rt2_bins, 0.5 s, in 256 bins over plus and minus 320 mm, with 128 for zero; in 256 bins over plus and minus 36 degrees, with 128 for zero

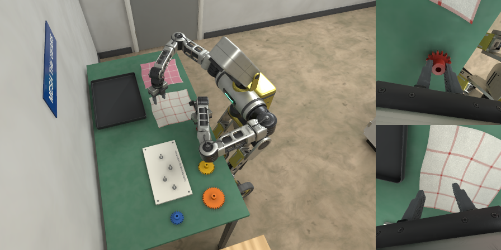R 380 -314 103, 0 0 -100, -95 -31 0, 56. L 231 -62 43, 0 0 -100, -100 -1 0, 24. Base. Camera 702 706 1259, -27 -53 -80, -89 45 0

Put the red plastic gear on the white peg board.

0 128 128 128 128 128 128 124 150 147 147 128 128 128 254 128 128 128
